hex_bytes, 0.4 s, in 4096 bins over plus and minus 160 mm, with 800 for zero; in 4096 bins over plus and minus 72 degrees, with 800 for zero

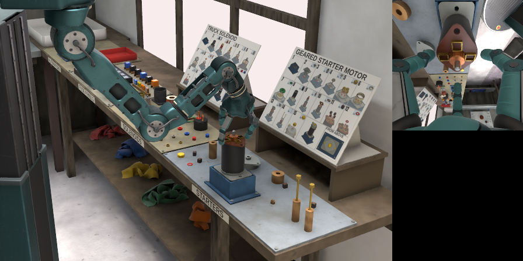R 109 750 1699, -17 95 27, -98 -18 0, 93, tips 0 -55 152, 48 28 153, -46 27 153. Base. Camera 951, 0 40 92, 100 0 0

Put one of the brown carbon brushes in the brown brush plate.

7C4828772800800800619800800800800800800800800800800800800
